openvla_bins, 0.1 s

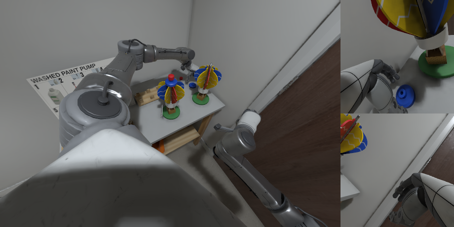R 363 32 568, 39 15 91, 57 -82 -11, 34, tips 14 26 134, 26 76 136, 7 76 136, -11 43 71. L 179 -244 871, 1 59 81, -100 5 -2, 72, tips 11 -7 134, 26 -95 135, 6 -95 135, -11 -43 71. Base. Head 43 54. Camera 1361, 0 -59 -81

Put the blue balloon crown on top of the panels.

128 128 128 128 128 128 84 128 128 128 128 128 128 128 128 128 128 128 128 128 131 133 128 128 128 176 128 128 128 128 128 128 128 128 128 128 128 128 128 128 128 128 128
